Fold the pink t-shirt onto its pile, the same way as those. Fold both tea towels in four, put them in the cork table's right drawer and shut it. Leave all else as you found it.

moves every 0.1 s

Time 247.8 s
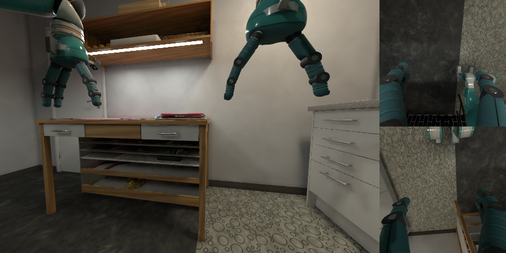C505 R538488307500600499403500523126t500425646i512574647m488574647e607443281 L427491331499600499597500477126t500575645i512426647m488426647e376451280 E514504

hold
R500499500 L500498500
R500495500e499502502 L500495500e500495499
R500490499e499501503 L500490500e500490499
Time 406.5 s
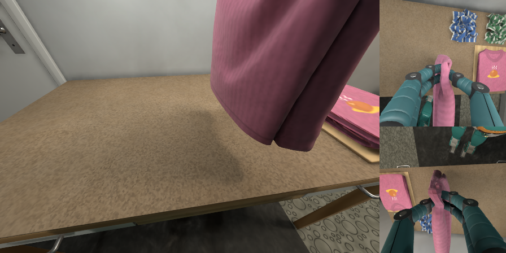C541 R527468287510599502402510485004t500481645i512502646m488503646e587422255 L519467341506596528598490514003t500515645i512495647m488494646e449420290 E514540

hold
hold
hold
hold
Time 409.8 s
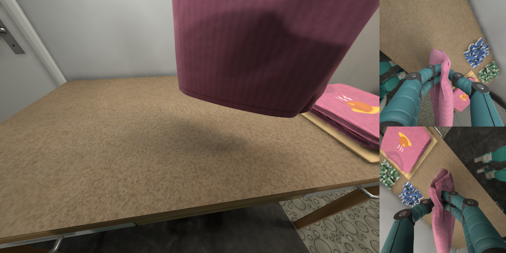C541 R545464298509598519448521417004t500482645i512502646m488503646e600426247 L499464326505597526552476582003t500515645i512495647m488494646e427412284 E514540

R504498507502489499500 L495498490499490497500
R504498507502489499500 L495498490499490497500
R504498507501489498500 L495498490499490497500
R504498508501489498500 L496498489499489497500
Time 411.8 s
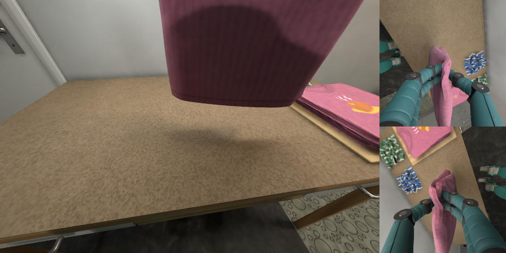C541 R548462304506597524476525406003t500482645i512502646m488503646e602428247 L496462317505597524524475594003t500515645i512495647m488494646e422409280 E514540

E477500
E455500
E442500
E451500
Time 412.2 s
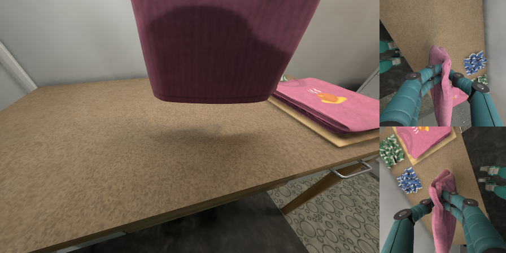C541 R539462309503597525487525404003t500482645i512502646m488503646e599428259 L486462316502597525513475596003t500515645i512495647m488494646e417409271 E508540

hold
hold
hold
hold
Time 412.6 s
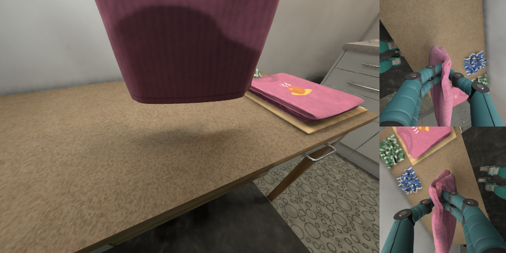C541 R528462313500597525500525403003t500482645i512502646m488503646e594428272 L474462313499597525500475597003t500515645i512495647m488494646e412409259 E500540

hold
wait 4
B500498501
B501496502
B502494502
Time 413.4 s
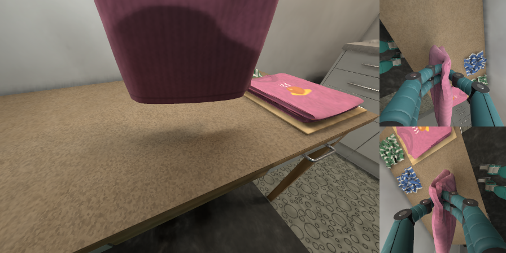C541 R528462313500597525500525403003t500482645i512502646m488503646e594428272 L474462313499597525500475597003t500515645i512495647m488494646e412409259 E500540

B502491503
B503489504
B503487505
B504485505
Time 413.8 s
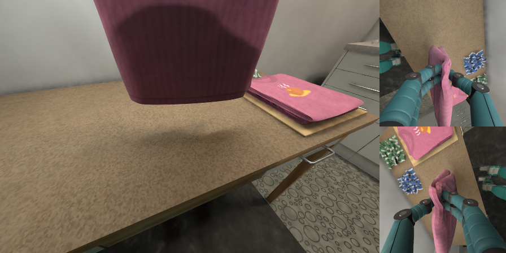C541 R528462313500597525500525403003t500482645i512502646m488503646e593428271 L474462313499597525500475597003t500515645i512495647m488494646e411409259 E500540

B504483506
B505481507
B505479507
B506477508
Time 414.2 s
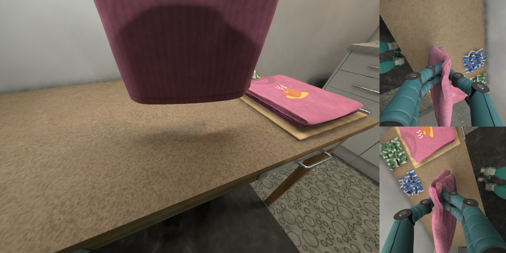C541 R528462313500597525500525403003t500482645i512502646m488503646e593428271 L474462313499597525500475597003t500515645i512495647m488494646e410409259 E500540

B506475509
B506474510
B507473510
B508471510
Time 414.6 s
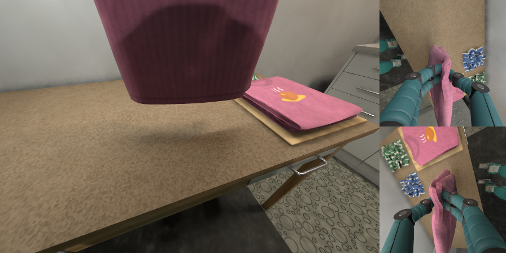C541 R528462313500597525500525403003t500482645i512502646m488503646e593428271 L474462313499597525500475597003t500515645i512495647m488494646e410409259 E500540

B508469511
B508468512
B508466512
B509465512
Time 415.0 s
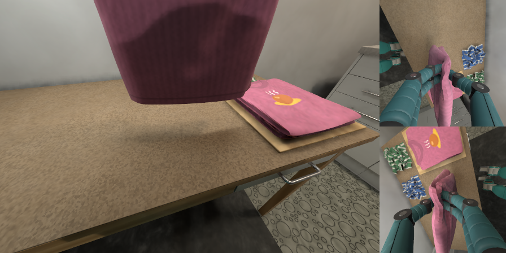C541 R528462313500597525500525403003t500482645i512502646m488503646e594428272 L474462313499597525500475597003t500515645i512495647m488494646e412409259 E500540

B509465512
B509464513
B510463514
B510462514
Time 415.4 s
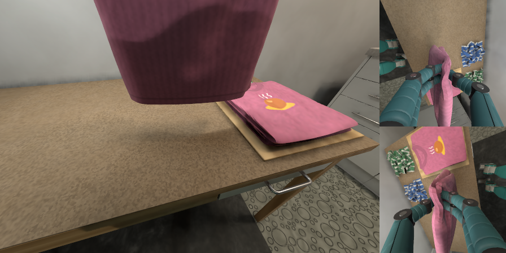C541 R528462313500597525500525403003t500482645i512502646m488503646e592428271 L474462313499597525500475597003t500515645i512495647m488494646e410409259 E500540

B510461514
B510461514
B510461514
B510460514
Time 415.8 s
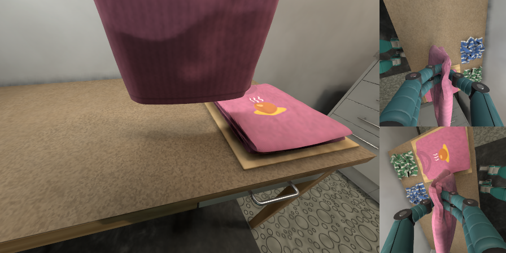C541 R528462313500597525500525403003t500482645i512502646m488503646e592428271 L474462313499597525500475597003t500515645i512495647m488494646e410409259 E500540

B510460514
B510460514
B510461514
B510461514
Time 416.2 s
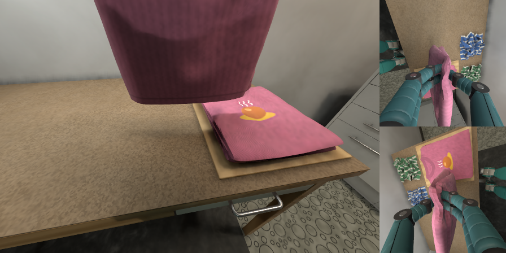C541 R528462313500597525500525403003t500482645i512502646m488503646e592428271 L474462313499597525500475597003t500515645i512495647m488494646e410409259 E500540

B510461514
B510462514
B510463514
B510463513
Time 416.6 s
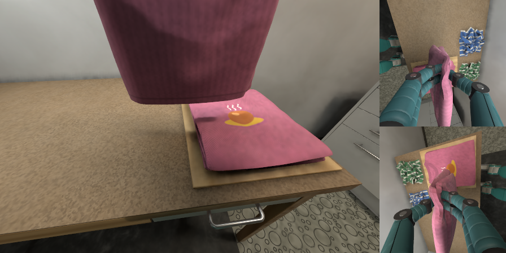C541 R528462313500597525500525403003t500482645i512502646m488503646e592428271 L474462313499597525500475597003t500515645i512495647m488494646e410409259 E500540

B509464513
B509465512
B509466512
B508467512
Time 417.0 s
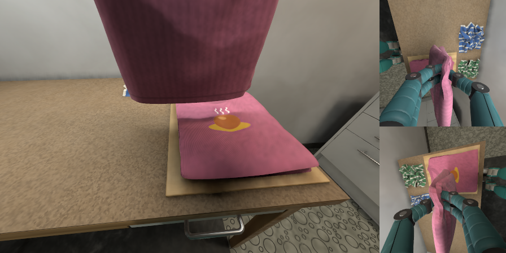C541 R528462313500597525500525403003t500482645i512502646m488503646e592428271 L474462313499597525500475597003t500515645i512495647m488494646e410409259 E500540

B508468512
B508470511
B507471510
B507473509
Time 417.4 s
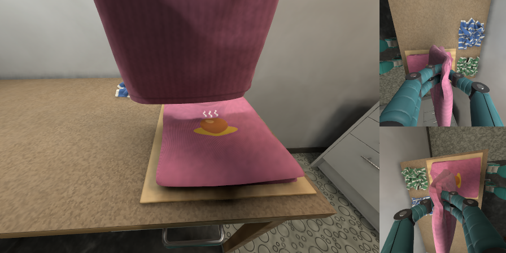C541 R528462313500597525500525403003t500482645i512502646m488503646e592428271 L474462313499597525500475597003t500515645i512495647m488494646e410409259 E500540

B506475509
B506476509
B506478508
B505480507
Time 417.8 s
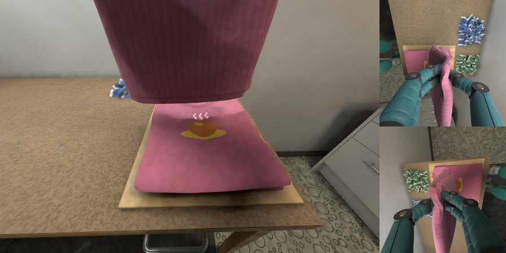C541 R528462313500597525500525403003t500482645i512502646m488503646e593428271 L474462313499597525500475597003t500515645i512495647m488494646e410409259 E500540

B504482506
B504484506
B504486505
B503488504
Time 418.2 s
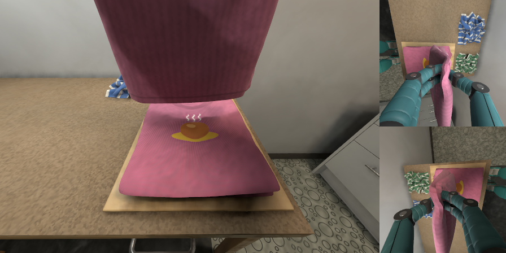C541 R528462313500597525500525403003t500482645i512502646m488503646e593428272 L474462313499597525500475597003t500515645i512495647m488494646e411409259 E500540

B502490503
B502493503
B501495502
B501497501
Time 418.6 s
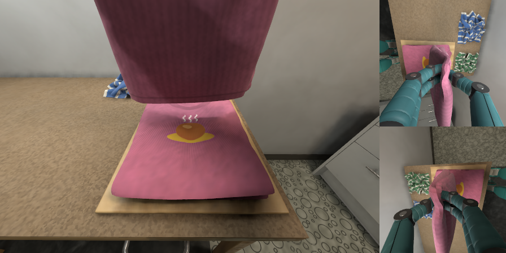C541 R528462313500597525500525403003t500482645i512502646m488503646e594428272 L474462313499597525500475597003t500515645i512495647m488494646e411409259 E500540

hold
hold
hold
hold
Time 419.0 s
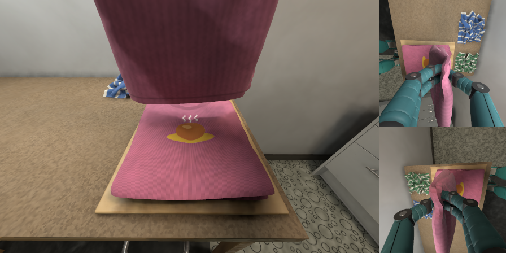C541 R528462313500597525500525403003t500482645i512502646m488503646e594428272 L474462313499597525500475597003t500515645i512495647m488494646e412409259 E500540

hold
hold
hold
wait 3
R500495506502500500500 L500495507502500500500
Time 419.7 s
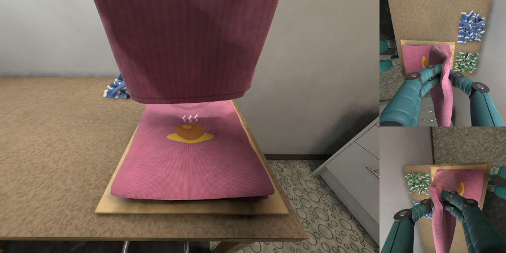C541 R528462314500597525500525403003t500482645i512502646m488503646e594428272 L474462313499597525500475597003t500515645i512495647m488494646e412409259 E500540

R501494514504500500500 L501494515504500500500
R501497518504500500500 L501497519504500500500
R501501519503500500500 L501500520503500500500
R501500520503500500500 L501500520503500499500
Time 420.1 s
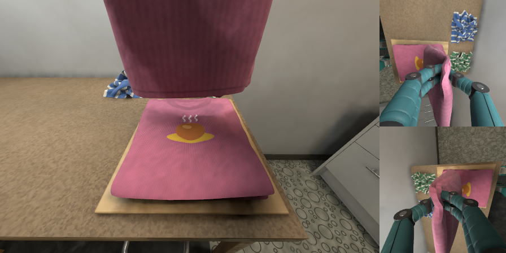C541 R528461322500595530500530405003t500482645i512502646m488503646e592428273 L474460322499595530500470595003t500515645i512495647m488494646e414409261 E500540

R501499519503501500500 L501500519503500499500
R500499518503501500500 L500500519504500500500
R501500519503500499500 L500500520504500500500
R501500519503500499500 L501500520503500500500
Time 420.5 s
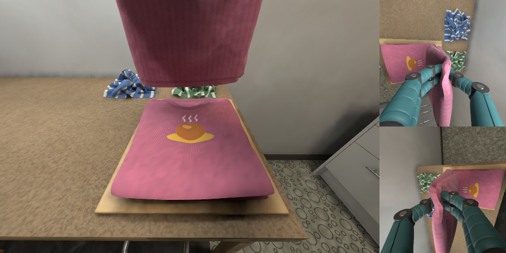C541 R528461330500594534500534406003t500482645i512502646m488503646e590429275 L475460331500594535500465594002t500515645i512495647m488494646e416411264 E500540

R500500519504500500500 L501500519503500500500
R501500519504500500500 L501500519503501500500
R501500518503500500500 L501500519504501499500
R500500519503500500500 L500500520504500499500
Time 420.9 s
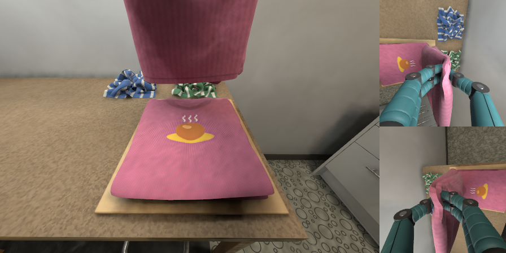C541 R529461339500592539499539408003t500482645i512501646m488503646e587431276 L475461340501592539501461592002t500515645i512496647m488494646e419413267 E500540

R500500520504500500500 L500500520504500500500
R501501522504500500500e493500502 L501501522504500500500
R501502523504500500500e492500503 L500502523504499500500
R501502524505500500500 L500502524504500500500
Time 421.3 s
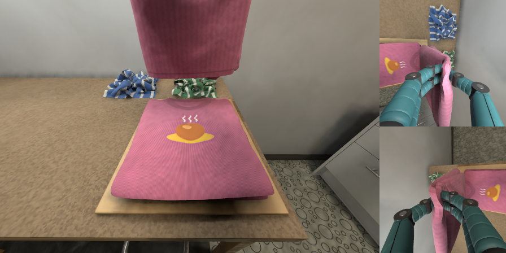C541 R529461349500590544499544410003t500482645i512501646m488503646e583431277 L475461350500590544501456590002t500515645i512496647m488494646e423416270 E500540

R500505525504500500500 L500504525504500500500
R500504524504500500500 L501503524504500500500
R501505521505500499500 L500505522504500500500
R500505517505500500500 L500505517505500500500
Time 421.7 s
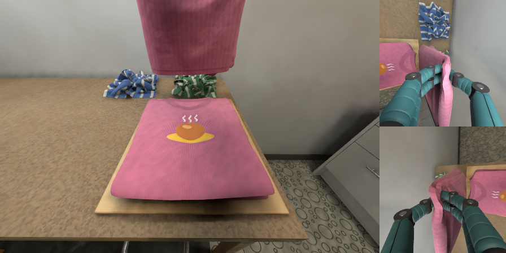C541 R529463359501587549499549413003t500481645i512501646m488503646e579434280 L475463360500587549501451587002t500515645i512496647m488494646e428420273 E500540

R500506513504500500500 L500506513505500500500
R500507508503500500500 L500507508
R500509503 L500509503m500519490e499500499
R500513497500500500500 L500513497
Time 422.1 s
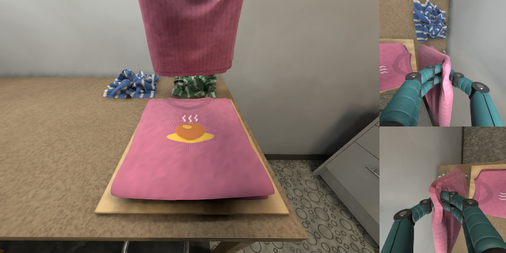C541 R529467362500586552499552414003t500481645i512501646m488503646e579436281 L475467363500586552502448586002t500515645i512496647m488494646e428421275 E500540

R500517492499500500500 L500516492499499499500
R500518490498500500500 L499519490498499499500
R500519489497500500500 L500519489497500500500
R500518488497500500500 L500518489497500500500
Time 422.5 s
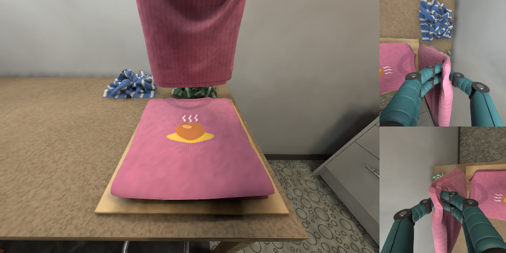C541 R529475358501587549499549413003t500481645i512501646m488503646e583439281 L475475358500587549501451587002t500515645i512496647m488494646e425422274 E500540

R500516488498500500500e508502498 L500516488498500500500
R500515488498499500500 L499515488498500500500
R500513487498499500500 L499514487497500500500
R500514487497500500500 L500515486497500500500
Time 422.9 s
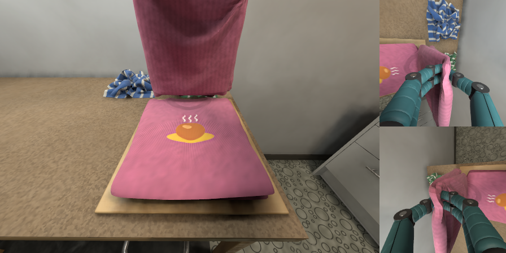C541 R529482352500589546499546411003t500481645i512501646m488503646e587441280 L475482353500589546501454589002t500515645i512496647m488494646e422423274 E500540

R500514487 L500514486498500500500
R500514486498500500500 L500513486498500500500
R499513485497500500500 L499513486498500500500
R499513485497500500500 L499513486498500500500
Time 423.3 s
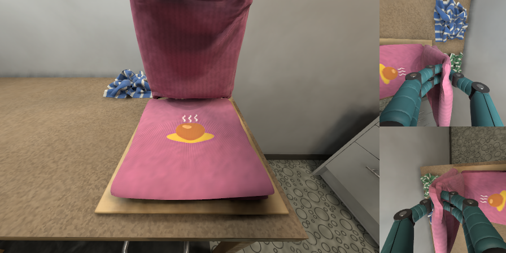C541 R529488345500590543499543410003t500482645i512501646m488503646e590443280 L475488346500590543501457590002t500515645i512496647m488494646e419423273 E500540

R500514485498500500500 L500514485497500500500
R500514486498500500500 L500514485497500500500
R500514486498500500500 L500514486497500500500
R500514486497500500500 L500514486
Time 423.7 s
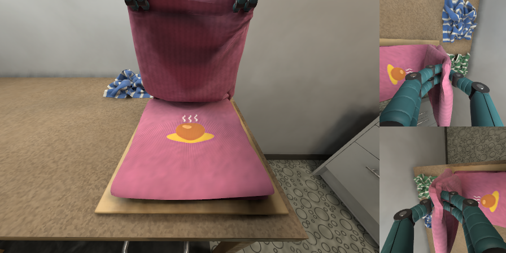C541 R529494339500592540499540408003t500482645i512501646m488503646e593445279 L475494340500592539501461592002t500515645i512496647m488494646e417424273 E500540

R500514486 L500514486498500500500
R500513486498500500500 L499514487498500500500
R500514486498499500500 L499514487498500500500
R500514487498499500500 L500514486498499500500
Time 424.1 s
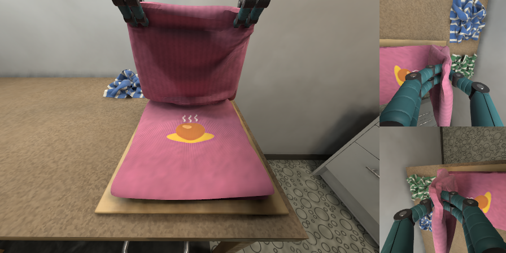C541 R529501333500593537499537407003t500482645i512501646m488503646e595448278 L475501333500593537501463593002t500515645i512496647m488494646e415425273 E500540

R499514487498500500500 L500514486498499500500
R499514486498500500500 L500514486498500500500e498500499
R500514486498500500500 L500514486498500500500e498500499
R500513486498500500500 L500513486498500500500e498501500
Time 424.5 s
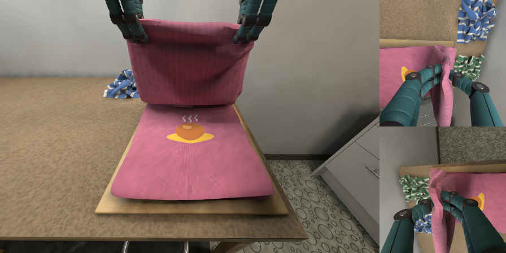C541 R528507327500594534499535406003t500482645i512501646m488503646e597450278 L475507327500594534501466594002t500515645i512496647m488494646e414426272 E500540

R500514486498500500500e503502499 L500514486498500500500e498502500
R500514486498500500500 L500514486498500500500
R500512486498500500500 L499513486498500500500
R500515485498500500500 L499515486498500500500
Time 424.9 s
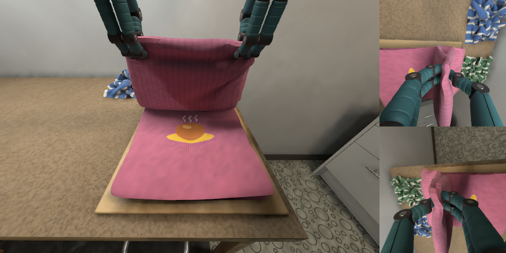C541 R528512321500595532499532405003t500482645i512501646m488503646e598452277 L475512322500595532501468595002t500515645i512496647m488494646e413427273 E500540

R499514486498500500500 L500514486498500500500
R499513486498500500500 L500513486498500500500
R500513486498500500500 L500513486498500500500
R500513486498499500500 L500514485498500500500
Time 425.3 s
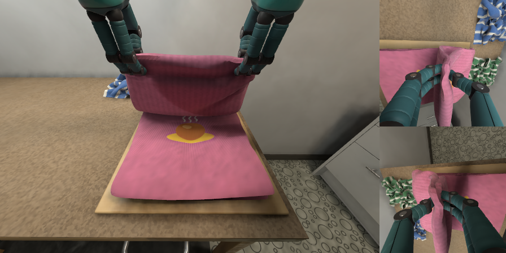C541 R528519314500596529499529404003t500482645i512501646m488503646e599455277 L475519314500596529501471596002t500515645i512496647m488494646e413429273 E500540

R500514485497499500500 L500514485497500500500
R500514485 L500513486
R499513486498500500500 L500513486498500500500
R499513486498500500500 L500514485498500500500
